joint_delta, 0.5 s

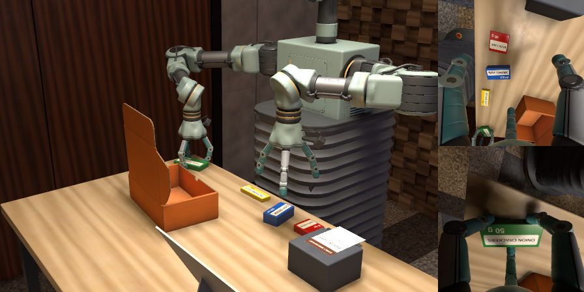R joints 84 64 -103 134 -133 94 143, 341 -284 16, 0 0 -100, 17 99 0, 67, tips 0 -41 146, 34 18 146, -40 23 147. L joints 105 53 -99 123 131 -105 -36, 410 241 150, 0 0 -100, 74 67 0, 142, tips 0 82 146, 71 -41 147, -71 -41 147. Torso joints 296. Base. Camera 1233 1084 657, -56 -76 -34, -80 59 -1

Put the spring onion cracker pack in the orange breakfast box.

R595511519524574563469483t500507499i491496498m515492497 L499500500501499501500500t500500500i500500500m500500500 T501 B500500500
